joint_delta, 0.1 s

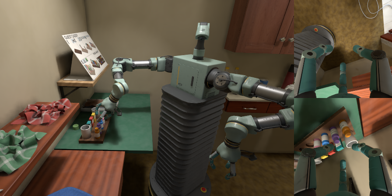R joints 90 33 -104 103 88 -106 115, 590 -220 962, 46 -33 -83, 88 0 48, 53, tips 0 -35 146, 30 17 147, -30 17 146. L joints 23 97 -51 138 95 -79 -50, 245 416 905, 0 0 -100, 50 87 0, 60, tips 0 38 146, 33 -19 146, -33 -19 146. Torso joints 410. Base. Camera 857 648 1511, -52 -74 -43, -82 57 4

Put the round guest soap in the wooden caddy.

R475571537538426575517501t500500500i500500500m500500500 L500500500500500500500499t500500500i500500500m500500500 B500500500
